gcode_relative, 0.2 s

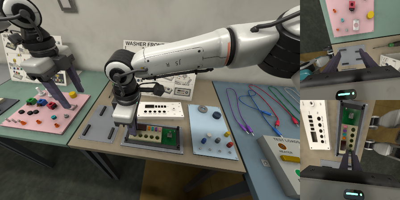R 382 74 62, 0 0 -100, -100 9 0, 11. L 462 305 148, 0 0 -100, 99 -10 0, 77. Base. Camera 151 3 451, 71 3 -70, 4 -100 0

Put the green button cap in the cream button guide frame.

T1 G91 G1 X-0.1 Y0.1 Z-1.2 A0.0 B0.0 C0.0 S8.8
